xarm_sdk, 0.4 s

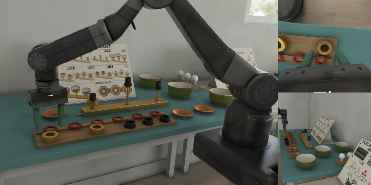R 350 579 63, 0 0 -100, -17 99 0, 63. Base. Camera -441 705 416, 83 -47 -29, -48 -88 6
arm.set_servo_cartesian([350.1, 579.2, 62.8, -179.8, -0.3, -170.4])
arm.set_gripper_position(485)
base.move(0.0, 0.0, 0.0)

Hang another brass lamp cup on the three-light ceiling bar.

arm.set_servo_cartesian([349.7, 578.8, 50.9, -179.8, -0.3, -170.4])
base.move(-0.1, 0.0, 0.0)
